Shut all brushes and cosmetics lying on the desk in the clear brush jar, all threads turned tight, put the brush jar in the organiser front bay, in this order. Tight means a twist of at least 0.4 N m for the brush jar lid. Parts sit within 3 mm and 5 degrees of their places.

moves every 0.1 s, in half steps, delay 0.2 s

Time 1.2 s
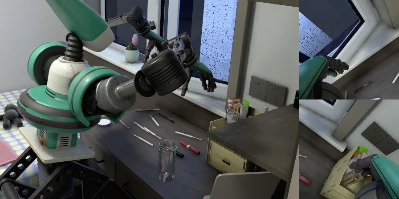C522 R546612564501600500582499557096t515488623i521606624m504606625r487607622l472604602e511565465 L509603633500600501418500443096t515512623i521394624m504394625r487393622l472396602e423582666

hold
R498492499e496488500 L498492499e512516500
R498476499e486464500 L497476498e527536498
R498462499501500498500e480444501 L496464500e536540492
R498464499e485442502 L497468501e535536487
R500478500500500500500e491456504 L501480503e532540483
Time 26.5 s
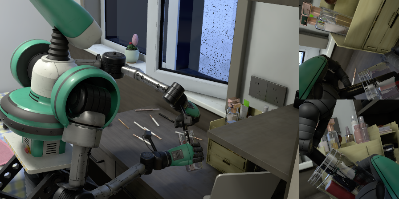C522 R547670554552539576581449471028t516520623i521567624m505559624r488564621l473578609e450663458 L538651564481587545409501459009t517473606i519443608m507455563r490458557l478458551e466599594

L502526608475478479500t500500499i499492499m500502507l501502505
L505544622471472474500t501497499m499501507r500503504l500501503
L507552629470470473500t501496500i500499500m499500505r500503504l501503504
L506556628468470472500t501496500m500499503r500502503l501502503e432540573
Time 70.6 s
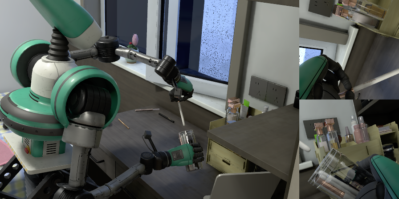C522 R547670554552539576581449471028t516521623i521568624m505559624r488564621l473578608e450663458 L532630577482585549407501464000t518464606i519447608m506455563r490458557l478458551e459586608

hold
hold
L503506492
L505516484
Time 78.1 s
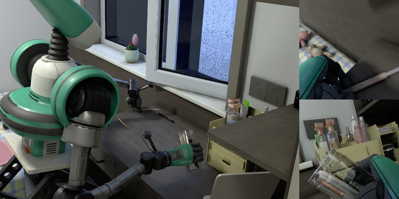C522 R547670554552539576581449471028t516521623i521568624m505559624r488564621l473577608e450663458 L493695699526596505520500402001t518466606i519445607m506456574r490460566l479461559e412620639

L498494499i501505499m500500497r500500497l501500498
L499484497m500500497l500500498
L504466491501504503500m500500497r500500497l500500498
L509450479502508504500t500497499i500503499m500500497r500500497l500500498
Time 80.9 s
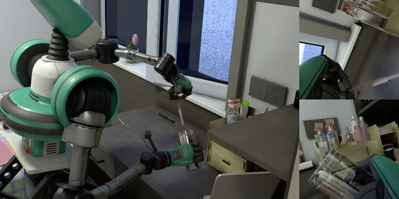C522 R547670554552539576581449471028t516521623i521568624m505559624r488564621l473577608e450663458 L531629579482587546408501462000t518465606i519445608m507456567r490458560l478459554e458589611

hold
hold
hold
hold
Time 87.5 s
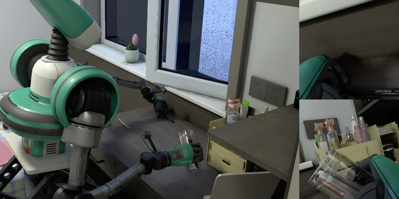C522 R547670554552539576581449471028t516520623i521568624m504559624r488564621l473578609e450663458 L524694684523596487448500414013t518473606i517433607m506457574r490460566l479461559e429622632

L495504497t499501501
L491504492i499499501
L483502486t499501501
L477502480
L475502479t500501501e464492519
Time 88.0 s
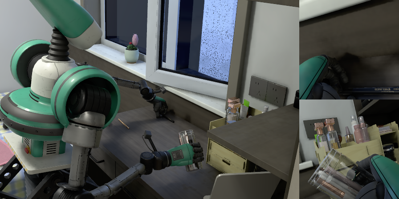C522 R547670554552539576581449471028t516520623i521568624m504559624r488564621l473578609e450663458 L523694683523596487448500414014t517473606i517432607m506457574r490460566l479461559e427622633

L478502479t500501501
L477502480
L479496481
L483484486
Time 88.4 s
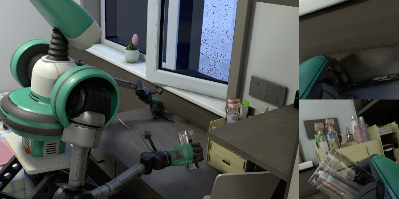C522 R547670554552539576581449471028t516520623i521568624m504559624r488564621l473578609e450663458 L518695678523596486448500414014t517474607i517432608m506457574r490460566l479461559e419620637

Rt499529493m501491496l499499500 L493474493500506500500i500501500
L497472501500516500500t500500499
L501476506500522500500
L503484507500522500500
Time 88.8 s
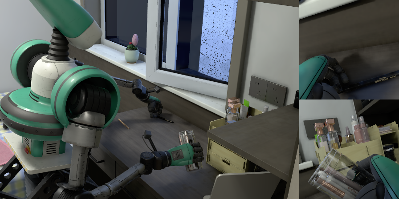C522 R547670554552539576581449471028t515520623i521568624m504559624r488564621l473578609e450663458 L515691676522597486446500416015t517474607i517432608m506457574r490460566l479461559e414619639

L501492506500516500500
L499498502500508500500
hold
hold
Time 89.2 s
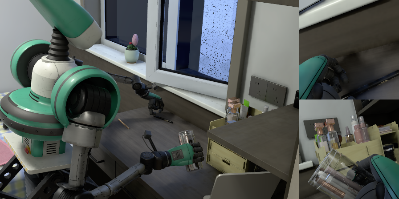C522 R547670554552539576581449471028t515520623i521568624m505559624r488564621l473578608e450663458 L515689677520597483435500424015t517474606i517432608m506457574r490460566l479461559e413617640

hold
Rt501529493l500497500
hold
L499502497
hold
L498500499
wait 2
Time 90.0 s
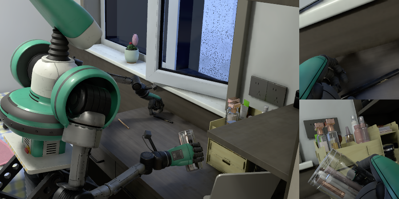C522 R547670554552539576581449471028t515521623i521568624m505559624r488564621l473578608e450663458 L515689677520597483435500424015t517474606i517432608m506457574r490460566l479461559e413617640

L502506501
L503514502
L503524502
L503528502
L502524501
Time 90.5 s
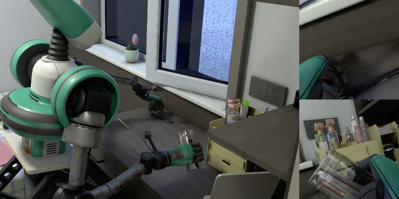C522 R547670554552539576581449471028t515521623i521568624m505559624r488564621l473578608e450663458 L516691677520597483435500424015t517474606i517432608m506457574r490460566l479461559e414618639

L501516498
hold
Rt502529493
hold
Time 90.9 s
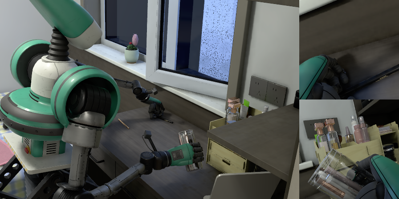C522 R547670554552539576581449471028t515521623i521568624m505559624r488564621l473578608e450663458 L516695677520597483435500424014t517474606i517433608m506457574r490460566l479461559e416620638

Lt500499501
Lt500497500i500503500
Lt500495500i500505500
hold
L499506502i500505500
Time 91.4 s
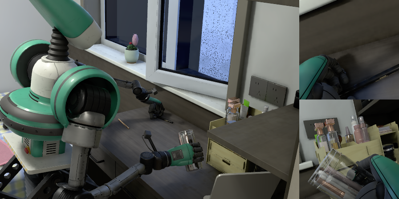C522 R547670554552539576581449471028t516521623i521568624m505559624r488564621l473577608e450663458 L516695677520597483435500424013t517473606i517434608m506457574r490460566l479461559e416620638

Li500505500
Lt500498501
Lt500498501i501505501
Lt500497500i501505500
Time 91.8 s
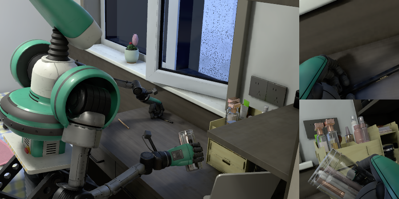C522 R547670554552539576581449471028t516521623i521568624m505559624r488564621l473577608e450663458 L516695678520597483435500424006t517469606i518439607m506457574r490460566l479461559e416620638

L498506499t500496500i501505500
Lt500496500i500505500
Li500505500
Lt500501500i500501500
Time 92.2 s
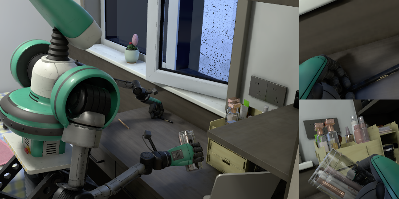C522 R547670554552539576581449471028t516521623i521568624m505559624r488564621l473577608e450663458 L516695678520597483435500424001t518466606i519444608m506457574r490460566l479461559e416620638

Lt500498499i500503498m500500498r500499498l500500499
Lt500496498i501504497m501500497r500500497l501500497
L498504499
L498496499t500495498i501505498m500500497r500500497
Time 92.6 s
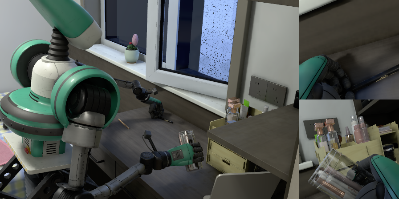C522 R547670554552539576581449471028t516521623i521568624m505559624r488564621l473577608e450663458 L516695678520597483435501424000t518466606i519445607m506457573r490460565l479461559e416620638

L499484497t500497499i500503499m500500497r500500497l500500498e496486507
Rt501528494i499484496r501493498l501497500 L502464489502502501500i500504499m500500497l500500498
L505446474505504503500t500498499i500502499m500500497r500500497l500500498
L510434447510506507500t500499499r499499498l500499498
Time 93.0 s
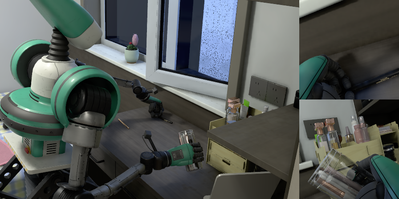C522 R547670554552539576581449471028t516521623i521568624m505559624r488564621l473577608e450663458 L516693677519597483435500424000t517465606i519446608m506457569r491460561l479461556e416619638

L515426422515510510500m500499499l500499499
L518424402517512514500t501498499i501503498m500499499r499499500
L520424392517514514500t501497499m500499499r500499500e514468504
L520422387519514515500i501504498m500499498r500499499l500499499e526466500
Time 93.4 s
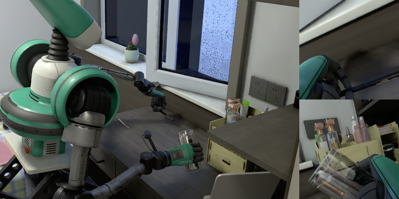C522 R547670554552539576581449471028t516520623i521568624m505559624r488564621l473577608e450663458 L518679664513599491430503428000t517465606i519445608m507456567r490459559l479460554e412614641

L522422385519516515500t500496498m500500498r500499498l500499498e538468496
L522424385519516515500t500495498i500505498m500500498r500499498e549468491
L520428384519514515500m500500498r500499498
L522430381518514516500t501494498l500500499
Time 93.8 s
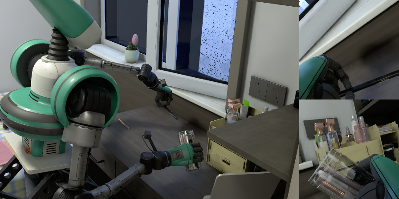C522 R547670554552539576581449471028t516520623i521568624m505559624r488564621l473577608e450663458 L522663641503600504423505437000t518465606i519446608m507455565r490458558l478459552e417607641

L521436378520516517500i501506497r500499499
L521440375521516516500e583464456
L519444374521516516500e585460445
L519444374521516516500e584462435
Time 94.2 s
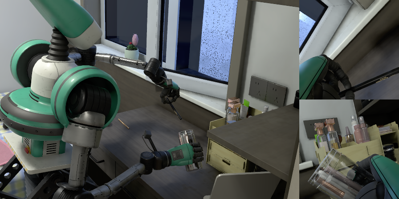C522 R547670554552539576581449471028t516520623i521568624m505559624r488564621l473577608e450663458 L526649617494598520416505446000t518465606i519446608m507455563r490457556l478459551e431601636

L521446375521516516500e586464422
Rt500529493 L518450380521516516500t500495498i501505497e578466417
L516454391519514515500t500497499i501503498e564468415
L511464417512510510500t500498499m500500502r500501502l501500501e544472431
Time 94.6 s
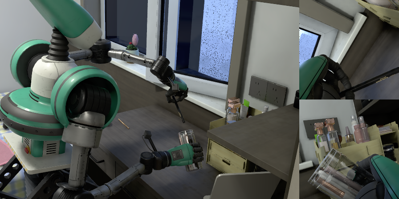C522 R547670554552539576581449471028t516520623i521568624m505559624r488564621l473577608e450663458 L530637591486592537410504457000t518465606i519446608m507455563r490457556l478459551e449593623

L507476445507506507500m500500503r500501503l501501502e530484450
L502490475504504505500m500501503l501501503
L502496494m500501502
R500498500
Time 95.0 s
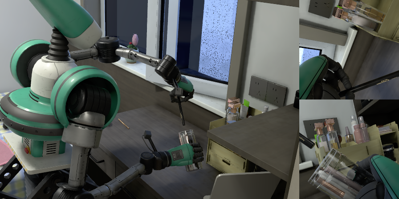C522 R547670554552539576581449471028t516520623i521568624m505559624r488564621l473577608e450663458 L532630575482587546407500463000t518465606i519446608m507455565r490458558l478459553e459587608

hold
hold
L502506497
L503512492
L505522484
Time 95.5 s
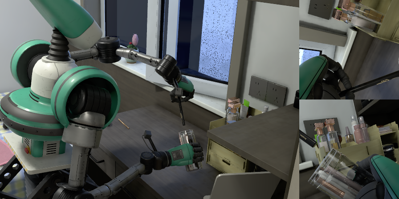C522 R547670554552539576581449471028t516520623i521568624m505559624r488564621l473577608e450663458 L532630575482587547407500464000t518465606i519446608m507456567r490458559l479460554e460587607

L508532477
L511542469
L513548461
L515552458
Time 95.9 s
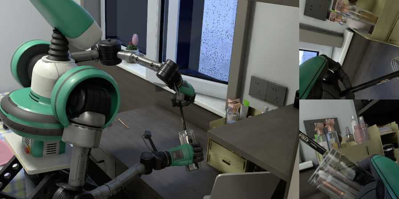C522 R547670554552539576581449471028t516520623i521568624m505559624r488564621l473577608e450663458 L533634572482587546407500464000t518465606i519446608m507456567r490458559l479460554e462589604

L514552459
L512542467
L507530478e506530475
L504514491e503524488
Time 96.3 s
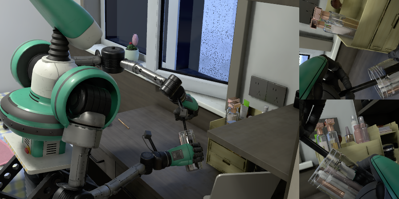C522 R547670554552539576581449471028t516520623i521568624m505559624r488564621l473577608e450663458 L537645564482587547407500464000t518465606i519446608m507456567r490458559l479460554e465595596

hold
L500500500
hold
hold
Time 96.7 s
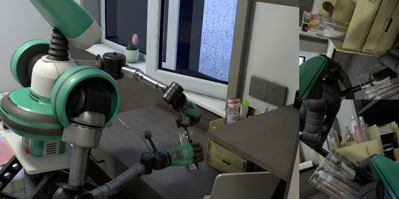C522 R547670554552539576581449471028t516520623i521568624m505559624r488564621l473577608e450663458 L538649561482587547407501464000t518465606i519446608m507456567r490458559l479460554e466599592

Rt499528493l500498501
hold
L499498502
Rt499528494i500484496l500499500
hold
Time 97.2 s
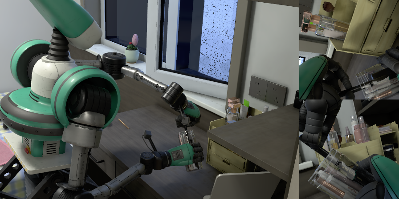C522 R547670554552539576581449471028t516521623i521568624m505559624r488564621l473577609e450663458 L538649561483587547407501464000t518465606i519446608m507456567r490458559l479460554e466599593

hold
L499498502t500498499i500501499
L498494503t499500500i500501500
L497488505t500501500i500499500
